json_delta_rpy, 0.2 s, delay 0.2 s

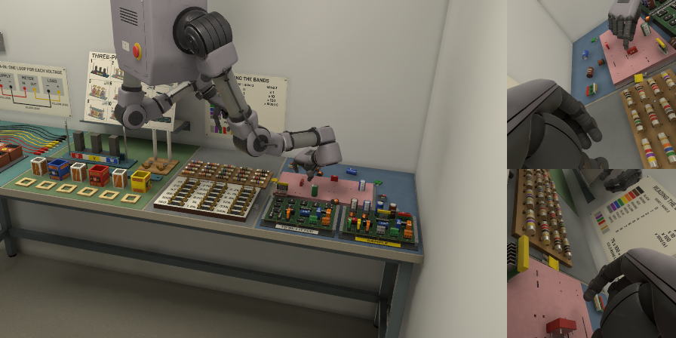R 521 -110 47, 32 32 -89, -12 95 30, 28, tips 15 16 124, 23 76 126, 5 43 74, -11 40 66, -27 38 59. L 370 215 157, 0 0 -100, -82 57 0, 18, tips 15 -30 124, 22 -63 125, 5 -63 125, -11 -40 66, -27 -38 59. Base. Camera -630 -1355 844, 54 73 -42, 81 -58 3

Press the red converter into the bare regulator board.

{"right": {"position": {"x": 1.1, "y": 0.0, "z": -2.1}, "rotation": {"roll": 0.4, "pitch": 5.4, "yaw": -5.6}}}
